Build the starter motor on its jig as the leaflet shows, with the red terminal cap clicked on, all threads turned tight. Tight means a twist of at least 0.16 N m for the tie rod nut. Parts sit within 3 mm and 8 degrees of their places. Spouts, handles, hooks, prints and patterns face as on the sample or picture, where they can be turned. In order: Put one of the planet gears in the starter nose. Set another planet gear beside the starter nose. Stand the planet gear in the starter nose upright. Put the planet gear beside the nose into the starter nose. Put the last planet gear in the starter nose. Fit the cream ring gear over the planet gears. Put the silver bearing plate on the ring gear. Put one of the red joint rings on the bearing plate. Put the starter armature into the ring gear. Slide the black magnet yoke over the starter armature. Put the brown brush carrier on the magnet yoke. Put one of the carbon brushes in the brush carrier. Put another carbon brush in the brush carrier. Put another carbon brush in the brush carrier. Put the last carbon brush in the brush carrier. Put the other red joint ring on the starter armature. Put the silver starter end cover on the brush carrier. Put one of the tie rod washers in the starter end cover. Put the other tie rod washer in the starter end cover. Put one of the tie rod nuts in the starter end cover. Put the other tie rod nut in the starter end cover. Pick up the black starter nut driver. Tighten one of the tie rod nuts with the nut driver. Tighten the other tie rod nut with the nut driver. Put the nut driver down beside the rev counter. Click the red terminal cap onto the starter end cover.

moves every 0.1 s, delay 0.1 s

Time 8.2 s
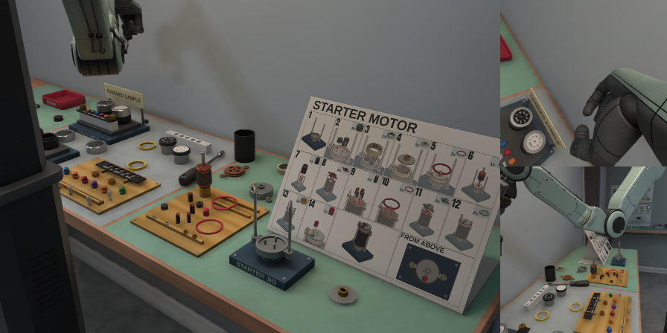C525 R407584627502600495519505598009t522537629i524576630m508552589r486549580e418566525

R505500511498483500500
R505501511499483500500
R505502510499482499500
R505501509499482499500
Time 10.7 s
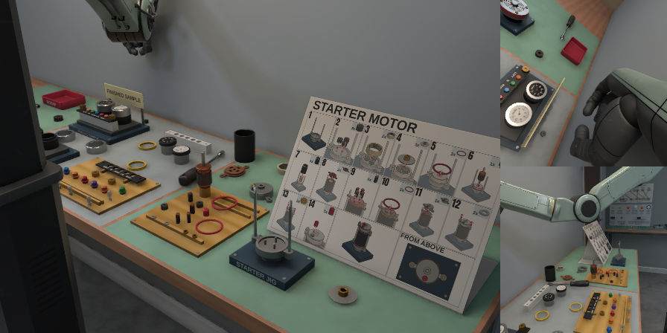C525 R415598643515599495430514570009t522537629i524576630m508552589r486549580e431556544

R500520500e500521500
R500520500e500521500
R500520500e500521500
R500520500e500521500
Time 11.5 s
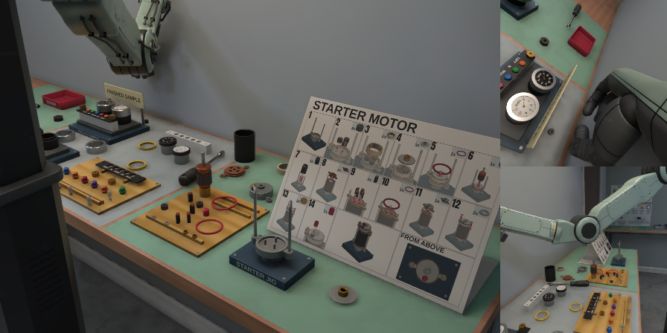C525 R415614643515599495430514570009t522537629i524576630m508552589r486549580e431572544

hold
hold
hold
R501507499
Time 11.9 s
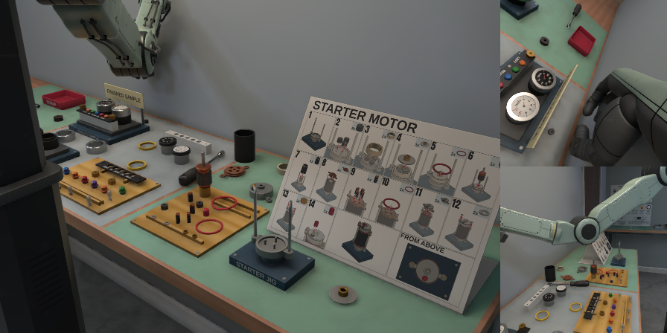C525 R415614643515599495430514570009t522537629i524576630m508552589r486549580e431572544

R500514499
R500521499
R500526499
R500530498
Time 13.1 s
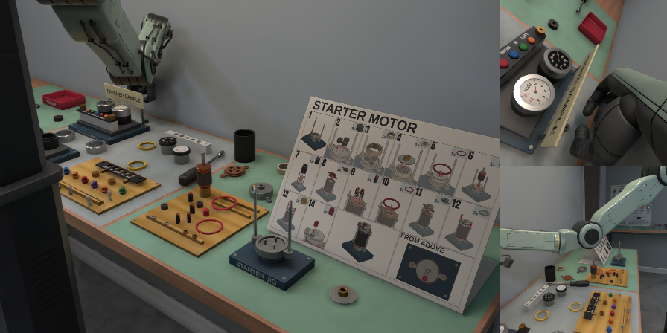C525 R415633642515599495430514570009t522537629i524576630m508552589r486549580e431576541

R500515500
R500522500501500500500
R500525501
R500523500
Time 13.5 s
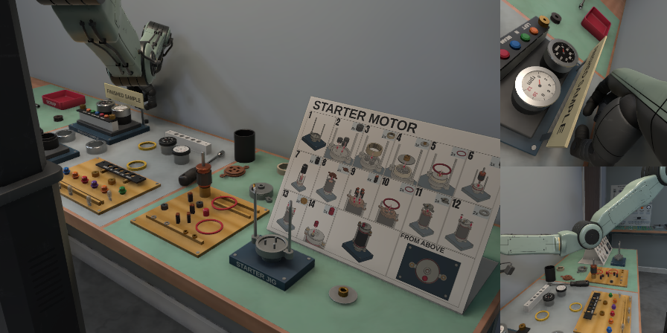C525 R415640642515599495430514570009t522537629i524576630m508552589r486549580e431577541

R500518500
R500514500
R500510500
R500505500
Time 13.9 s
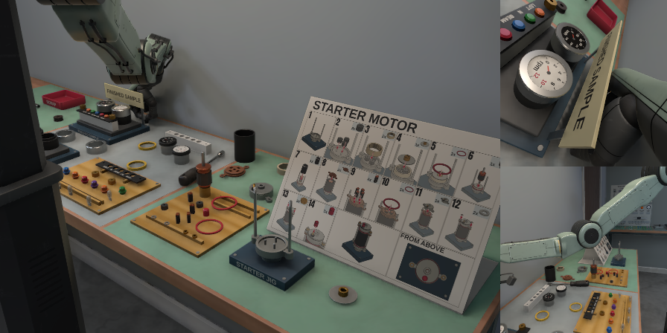C525 R415648642515599495430514570009t522537629i524576630m508552589r486549580e431576542

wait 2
Rt500501500i500498500
Rt500505500i501495500
hold
Rt500503500i501495500
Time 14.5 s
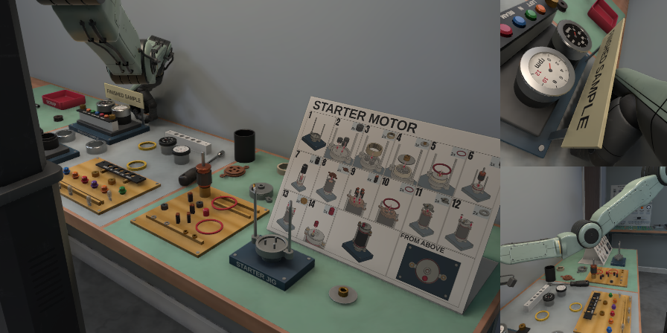C525 R415649642515599496430513571004t522540629i524573630m508552589r486549580e431576542

Rt500502500i500495500
Ri500495500
Rt500498500i499500500
Rt500501498i500499498m500500499r500500499
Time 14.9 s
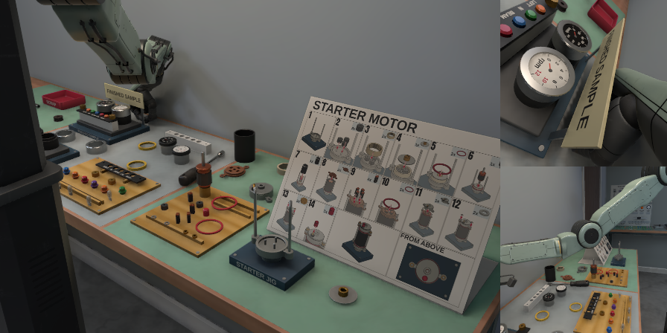C525 R415649642515599496430513571000t522541629i524569631m508552589r486549580e431576542

Rt501504497i501497497m500500496r500500496
Rt500507497i501494497
Ri501494498m500500496r500500496
Rm500500496r500500497
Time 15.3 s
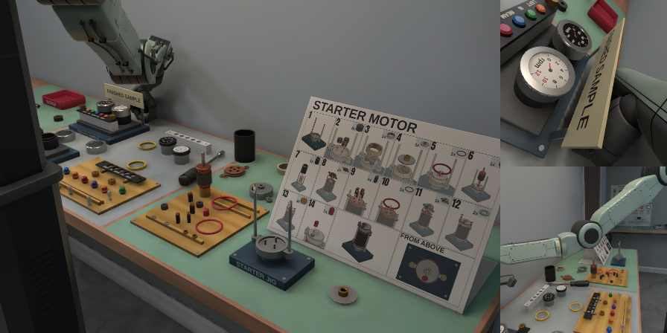C525 R415649642515599496430513571001t522541628i525569630m508552586r487549577e431576542

Rt501506498m500500496r500500497
Rm500500496r500501497
hold
R500499500m500500496r500501497
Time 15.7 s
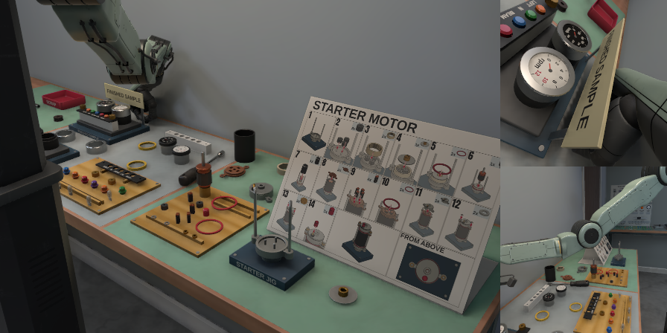C525 R415649642515599496430513571000t522541629i525568630m508553581r487549573e431576542

R500493500
R500484500m500501497r500501497
R500471500
R501461500
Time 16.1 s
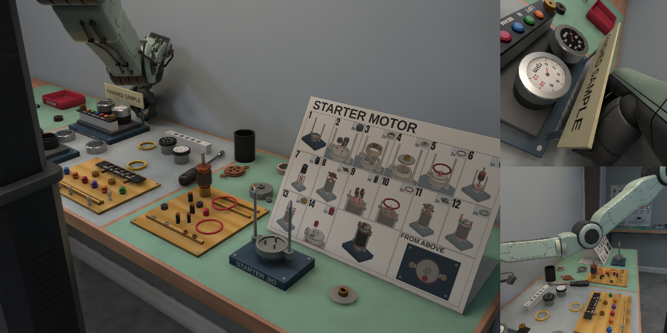C525 R415645642515599496430513571001t522541629i525568630m508553577r486550570e431577541

R501454500t501507497m500501499r500501499
R500450499
R500449497
R499452493
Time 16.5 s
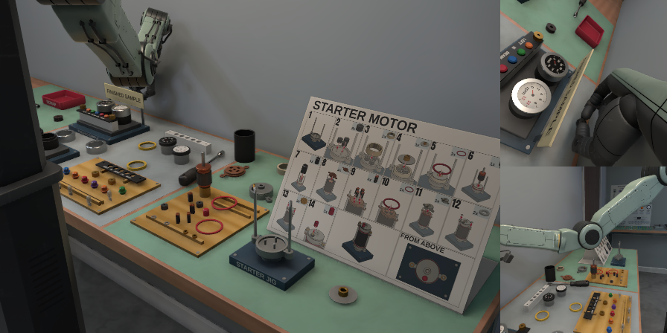C525 R415623642515599496430513571001t522541629i525568630m508554576r486551568e431576541

R499468482499502500500
R498485471499503500500
R498495465499504500500
R498498460499504500500
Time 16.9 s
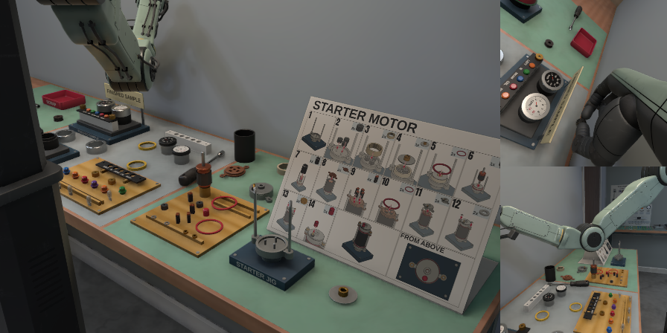C525 R414611632515599496433513573001t522541629i524568630m508554576r486552568e430584535

R498502455499505500500
R497504451499505500500
R497505449498505500500
R497504449498505500500
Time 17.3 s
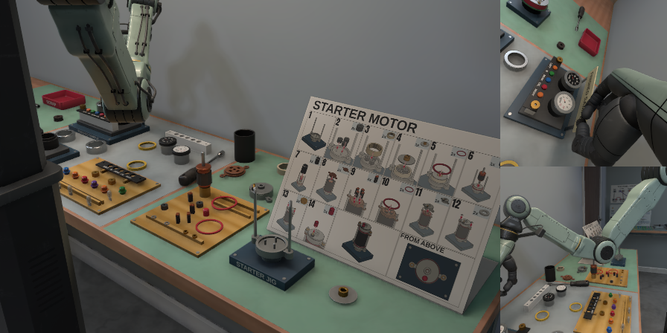C525 R414612615514599496438512577001t522541629i524568630m508554576r486552568e430595524

R498504449498506500500
R498504451499506500500
R498504455499505500500
R498503466498503500500
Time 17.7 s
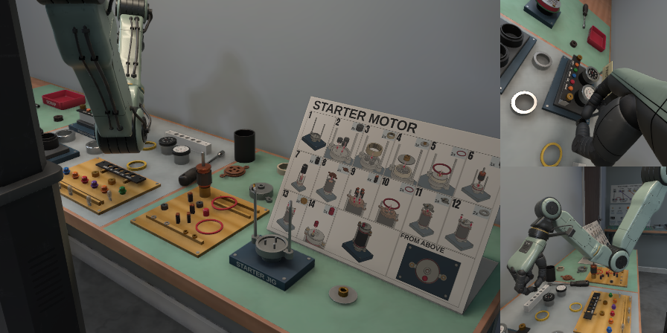C525 R413613593513599494445512582001t522541629i524568630m508554576r486552568e429607508

R498502478498502500500
R499502490
R500501497
hold
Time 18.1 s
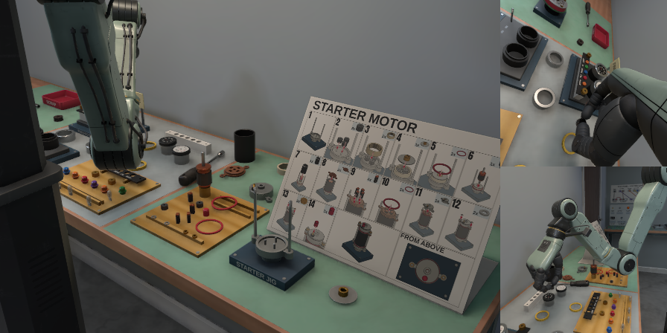C525 R412614582513599493448513584001t522541629i524568630m508554576r486552568e428611500

R500500500
R500500500
R500495500e500495500
R500488500e500488500
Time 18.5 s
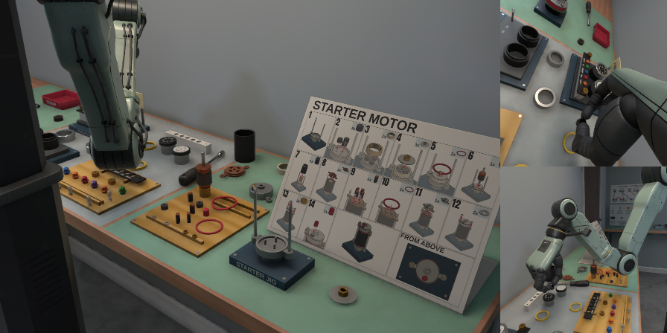C525 R412614582513599492448514584001t522541629i524568630m508554576r486552568e428610501

R500480500e500481501
R500475500e499478503
R500475500e499478502
R500478500e500479501
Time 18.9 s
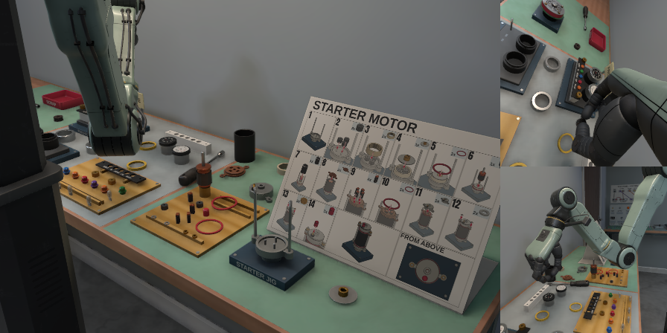C525 R412604582513599492448513584001t522541629i524568630m508554576r486552568e428603501

R500480500e500480500
R500482500e500481498
R500488500e500484496
hold
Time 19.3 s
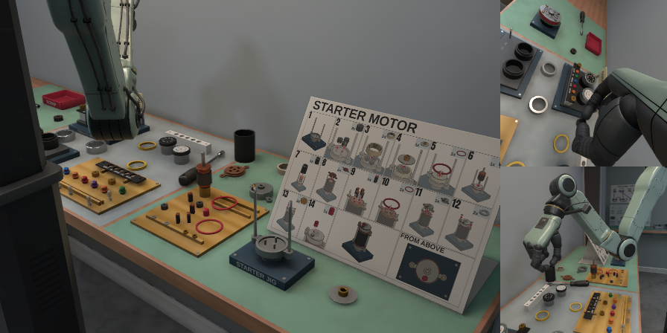C525 R412596582513599492448513584001t522541629i524568630m508554576r486552568e428594501

hold
hold
hold
hold
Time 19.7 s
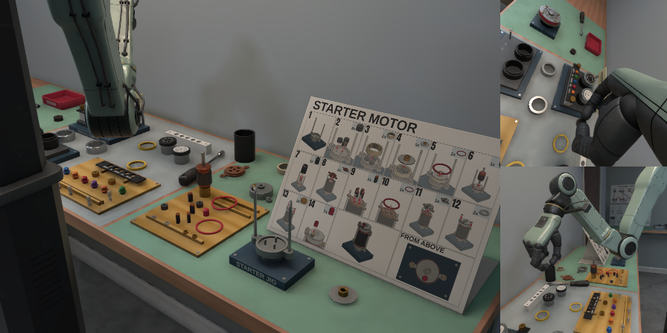C525 R412596582513599492448514584001t522541629i524568630m508554576r486552568e428592501

B500500499
B500500494
B500500486
B500500476
B500500468
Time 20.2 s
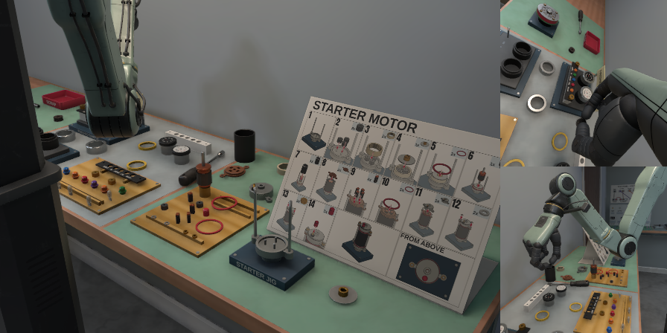C525 R415596583513599492449514585001t522541629i524568630m508554576r486552568e429592500

R502500499 B500500461
B500500455
B500500449
B500500444
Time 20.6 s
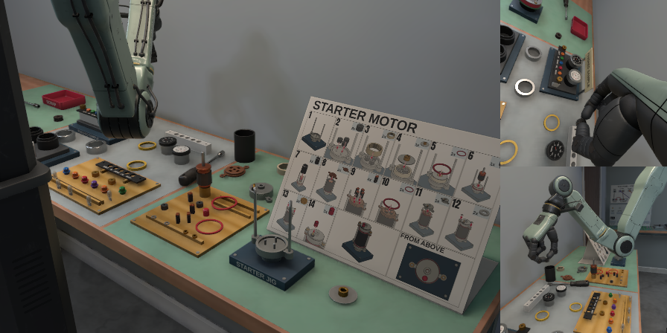C525 R434596582512599490461514591001t522541629i524568630m508554576r486552568e438592498

R501499500 B500500440
B500500438
B500500436
B500500434
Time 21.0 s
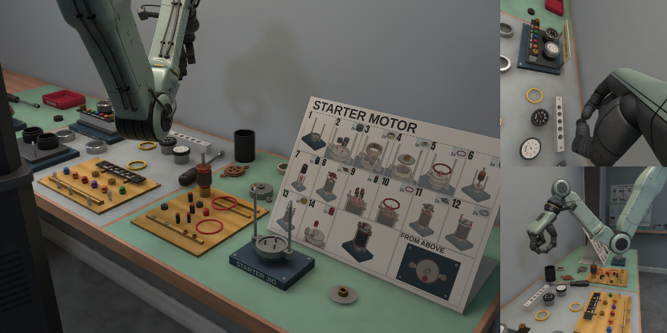C525 R457595577510599489476514596001t522541629i524568630m508554576r486552568e446592495

B500500434
B500500436
B500500439
B500500442
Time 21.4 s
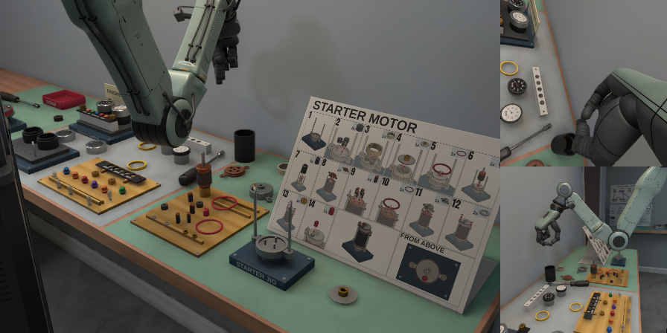C525 R486595565507599487498514599001t522541629i524568630m508554576r486552568e458592486

B500500447
B500500453
B500500459
R499500501 B500500465
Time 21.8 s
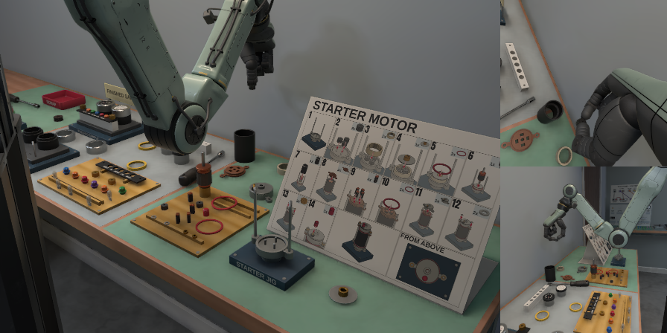C525 R505595553505599486514513598001t522541629i524568630m508554576r486552568e465592480

B500500473
B500500482
B500500490
R499500501 B498500496
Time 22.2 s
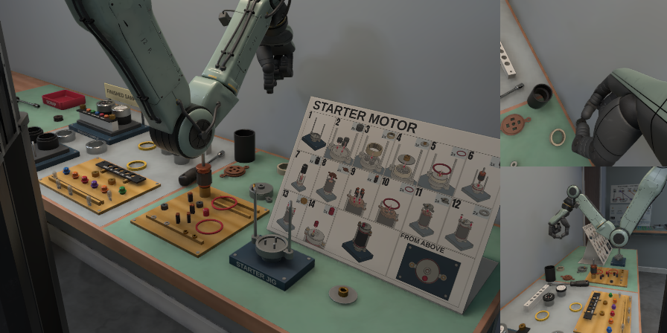C525 R512595547504599485521513597001t522541629i524568630m508554576r486552568e467592477

Rt501507496i501495498 B493500497
B484500494
R498499499500500499500 B475500490
B467500487
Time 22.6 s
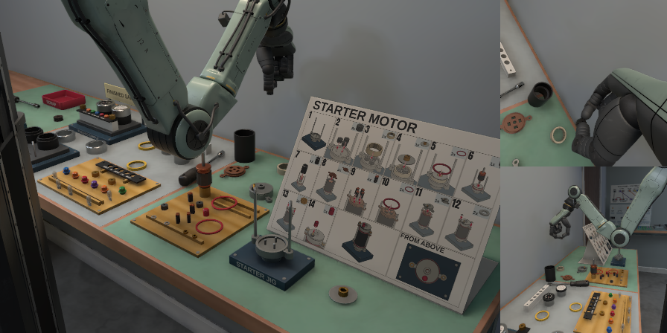C525 R511596545503599485522514597001t522541629i525568631m508554576r486552568e464592476

B460500483
Rt501504498i501496498 B453501480
R500500500t500502499i500498499m500499501r500500501 B448501478
Rm500499503r500499502 B444501478
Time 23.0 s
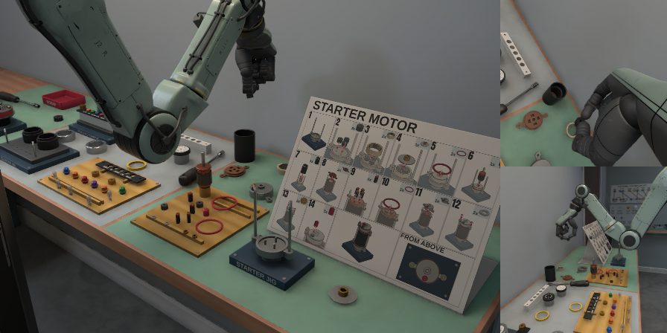C525 R496596537503599485528513595000t523542628i525569631m508554576r486552568e443592470

Rr500499503 B442501476
Ri500497498m500500503 B440501475
B439501475
B440501475
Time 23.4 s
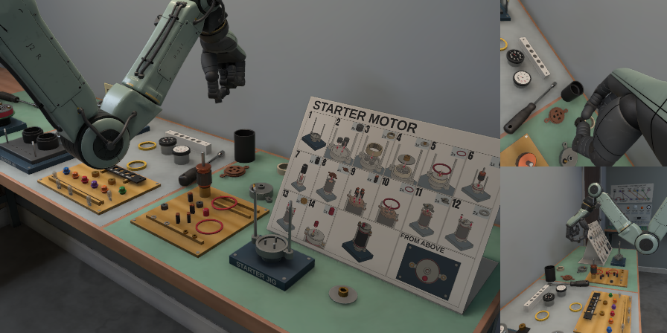C525 R477596529502599485534513593000t522542628i524569631m508553579r486551571e419592465

B443501476
B447501478
R501500500 B452501480
B458501482
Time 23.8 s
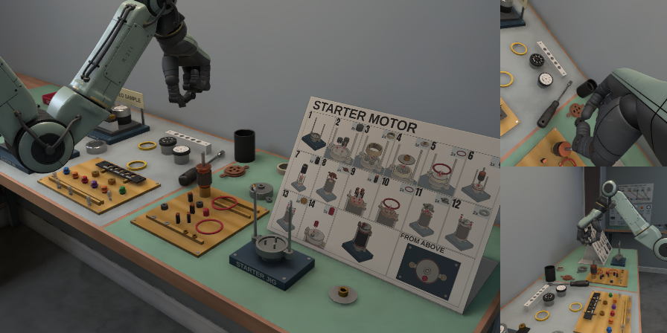C525 R460595522502599485540513591000t522542628i524568631m508553580r486551571e402592463

B464501486
B472501490
B480500493
B490500497
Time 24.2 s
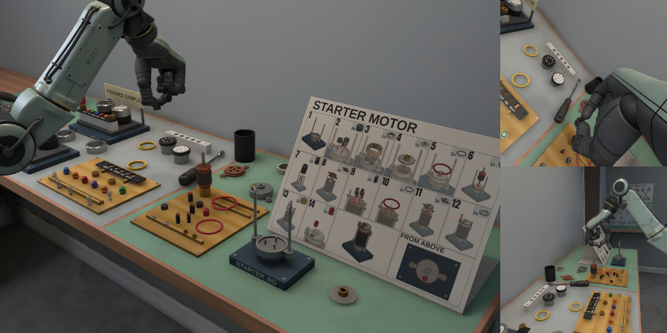C525 R448595518501599485545513588000t522542628i524568631m508553580r486551571e387592462

R502501500
hold
hold
hold
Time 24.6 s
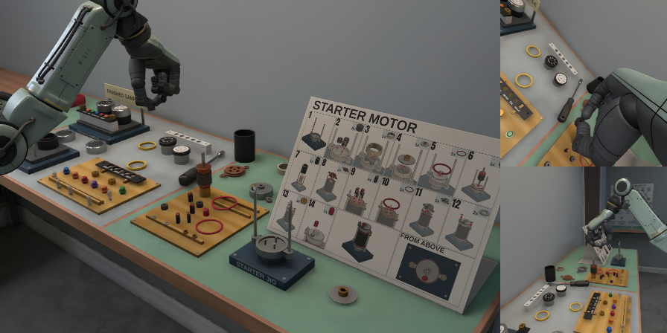C525 R446596517501599485545513588000t522542628i524568631m508553580r486551571e384592462

hold
R500492499
R503485498501499498500
R510485493503498493500
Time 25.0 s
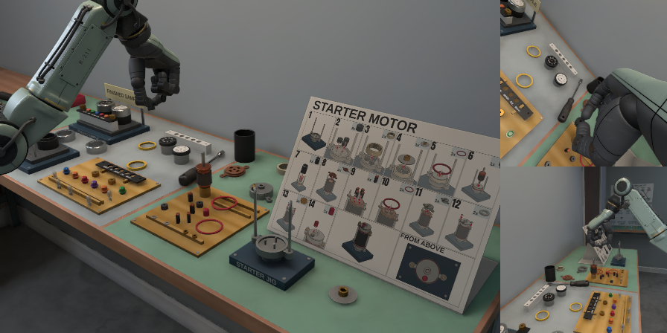C525 R446594517501599485545513588000t522542628i524568631m508553580r486551571e385592462

R516489488505497489500
R518494485507496486500
R520499483508496485500
R522502483508497484500t501503500i501496498
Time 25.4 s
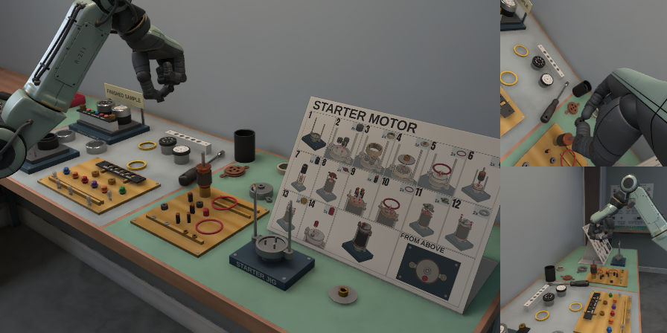C525 R454589513519598494541498591000t522542628i524568631m508553580r486551571e382594456

R524503482508497484500i501495498
R528504477505496487500t501504499m500500498r500500499
R533504472502496489500t500505497i501495497m500500497r500501498
R536505469499496493500t500506497i501494497r500501497
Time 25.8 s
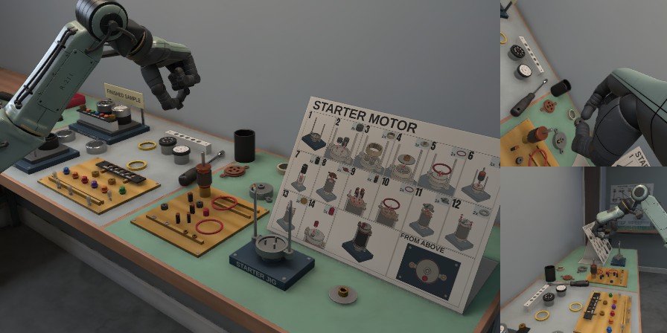C525 R467590504539592505534481592000t523541629i525568631m508554579r486551570e377597448

R536505468496496496500m500500498
R534504468494497497500
R532505467493497497500
R531505465493496497500
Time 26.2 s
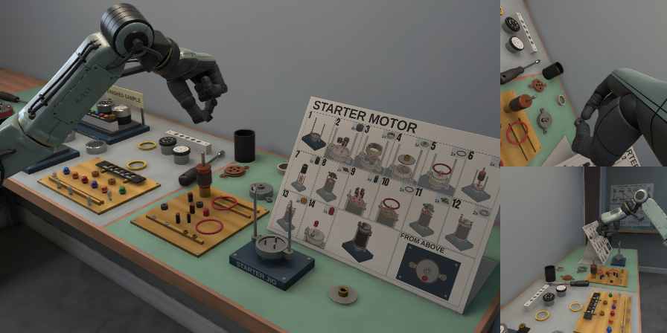C525 R483592490545589502527485595000t522542629i524568631m508554576r486552568e386594444

R530505464494496499500
R529506462494496502500
R528506463494496505500
R525505465494496510500
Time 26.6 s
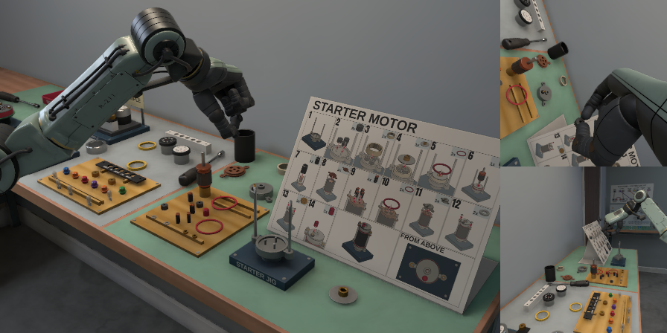C525 R494595475545589497521492597000t522542629i524568631m508554576r486552568e395591441

R522505468495496514500
R520504470495496516500
R519504472495497517500
R518504474495498516500
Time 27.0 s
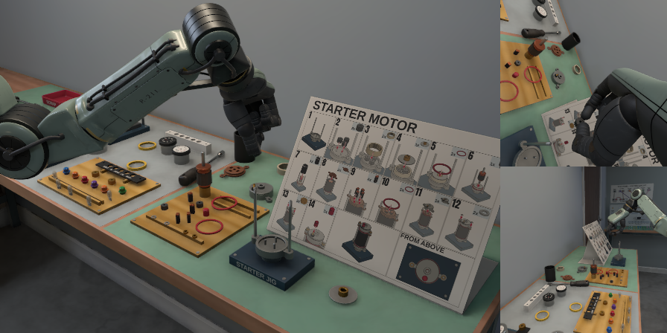C525 R504598461528596492515503599000t522542629i524568631m508554576r486552568e412580436

R516505476495498514500
R510506484496498509500
R505508491498499505500
R502506496499500502500
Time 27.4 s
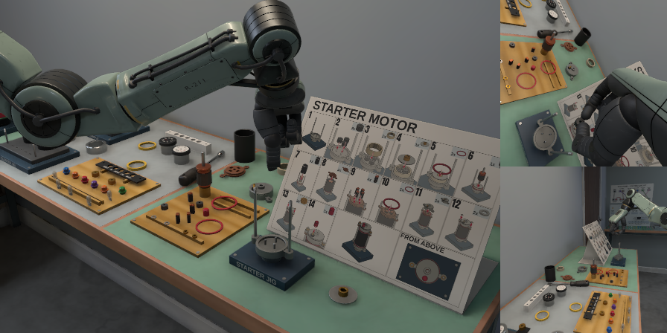C525 R510600450508599487510513599000t522542629i524568631m508554576r486552568e426566433

Rt501504498i501495497
Ri501496498
Rt501503499i501497498m500500502r500499501
R500501500t500503499m500500503r500499502
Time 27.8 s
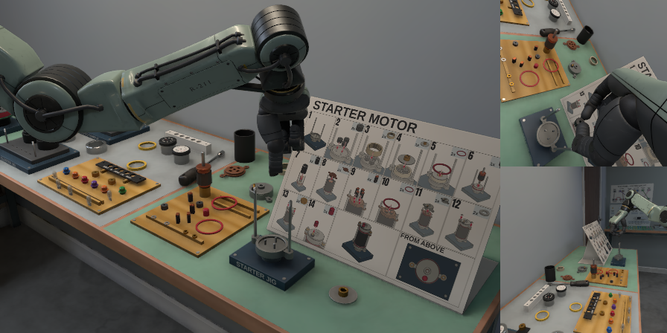C525 R510602449506599486509514599000t523541629i524568631m508554576r486552568e427565432

R500507501r500499503
R501514502m500500502
R501524503
R501532502499499500500
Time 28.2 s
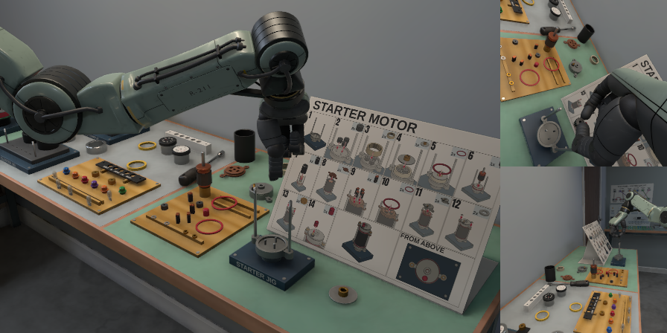C525 R510606450506599486509514599000t522541629i525568631m508553579r486550571e426566433

R501539501r500500501
R501541500i500496498
R500540500t501505498m500500499r500500499
R499535500i501495497m500500498r500501497
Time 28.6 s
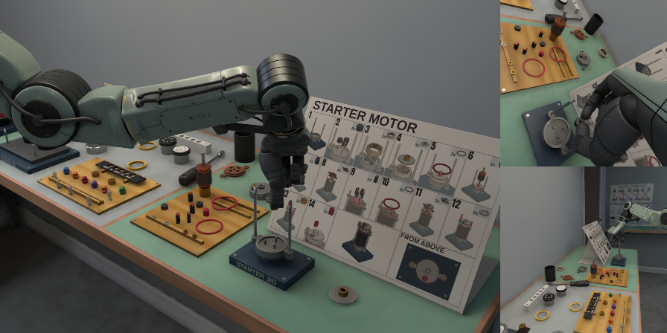C525 R511621450505599485508515599000t522541629i525568631m508553580r486550572e425567433

R499525500t501506497m500500497
R500516500i501494497r500501498
R500507500
Rt501505498i501496498m500501499
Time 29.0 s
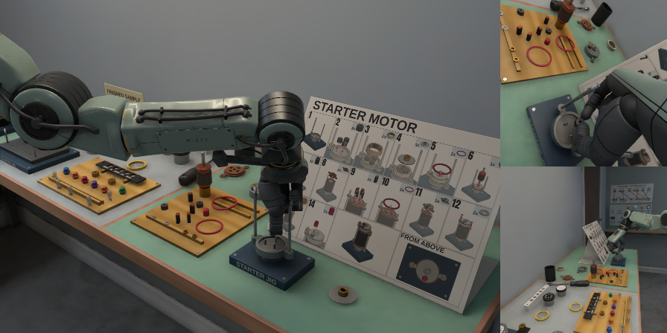C525 R511633450505599485509515599000t523541629i525568631m508553577r486551568e424568433

Rt500503498i500497498m500500501
R500500500m500500502r500499502
Rm500499503
R500500500501500501500r500499503
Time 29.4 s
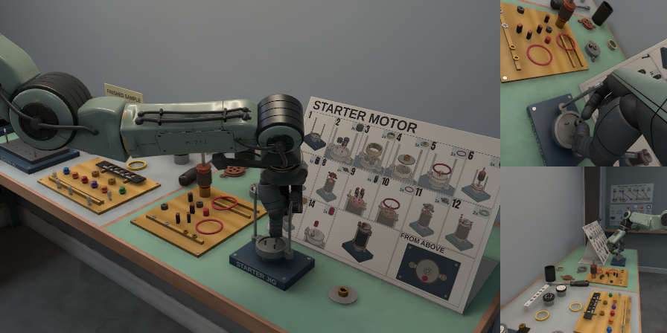C525 R511634450506599485509514599000t522541629i525568631m508554578r486551569e424568433

R500501501501500503500
R501503500
R501504500500500502500
R500505500
